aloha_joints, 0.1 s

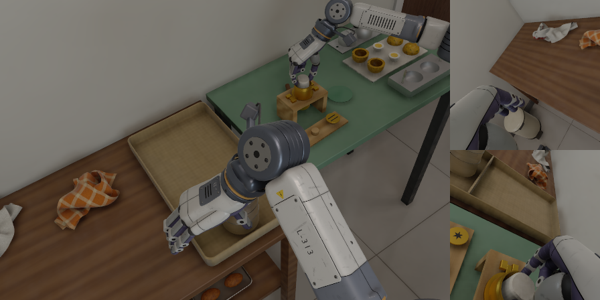R joints -45 64 58 84 95 -70 -44, 356 -667 142, 0 -1 -100, 97 23 0, 19, tips 15 23 124, 15 69 125, 7 44 69, -10 41 61, -22 40 55. L joints 91 1 -61 71 46 -100 57, 639 -58 370, 0 0 -100, -100 0 0, 96, tips 15 12 123, 21 -106 124, 4 -106 125, -13 -107 122, -28 -104 102. Torso joints 723. Base. Camera 582 300 965, 3 -66 -75, -99 8 -10
[1.589, 0.020, -1.064, 1.245, 0.811, -1.746, 0.987, 1.00, 0.015, 0.012, 0.123, 0.021, -0.106, 0.124, 0.004, -0.106, 0.125, -0.013, -0.107, 0.122, -0.028, -0.104, 0.102, -0.778, 1.121, 1.008, 1.461, 1.667, -1.216, -0.770, 0.20, 0.015, 0.023, 0.124, 0.015, 0.069, 0.125, 0.007, 0.044, 0.069, -0.010, 0.041, 0.061, -0.022, 0.040, 0.055, 0.723, 0.000, 0.000, 0.000]

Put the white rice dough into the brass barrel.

[1.589, 0.021, -1.064, 1.245, 0.811, -1.746, 0.988, 1.00, 0.015, 0.012, 0.123, 0.021, -0.106, 0.124, 0.004, -0.106, 0.125, -0.013, -0.107, 0.122, -0.028, -0.104, 0.102, -0.777, 1.121, 1.008, 1.461, 1.667, -1.216, -0.770, 0.22, 0.015, 0.020, 0.124, 0.015, 0.073, 0.125, 0.007, 0.044, 0.071, -0.010, 0.041, 0.063, -0.021, 0.039, 0.058, 0.723, 0.000, 0.000, 0.000]
